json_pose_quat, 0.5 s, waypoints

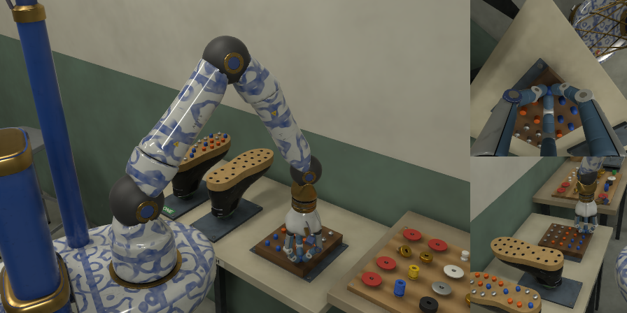R 447 -33 48, -1 0 -100, -61 79 1, 7, tips 0 -11 146, 11 6 146, -10 5 146. Base. Camera -112 -859 862, 37 80 -47, 90 -43 -2
{"arm": {"position": [0.447, -0.033, 0.048], "rotation": [0.004, 0.322, -0.947, -0.002], "gripper": 0.007, "thumb": [0.000, -0.011, 0.146], "index": [0.011, 0.006, 0.146], "middle": [-0.010, 0.005, 0.146]}, "base": [0.000, 0.000, 0.000]}

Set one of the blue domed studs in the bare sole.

{"arm": {"position": [0.454, -0.007, 0.112], "gripper": 0.000, "thumb": [0.000, -0.003, 0.142], "index": [0.001, 0.000, 0.140], "middle": [0.000, 0.000, 0.140]}}
